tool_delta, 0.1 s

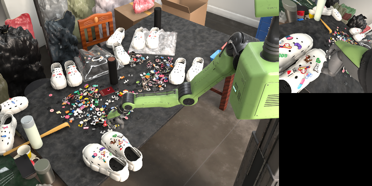R -155 1176 1024, 11 98 -14, -87 16 46, 7, tips 17 32 105, 19 63 107, 6 44 67, -10 40 62. Camera 1301, -2 67 74, 100 3 0

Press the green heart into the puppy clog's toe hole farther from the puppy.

R489490479502499505516t499489502i499511501m500500506r500500505
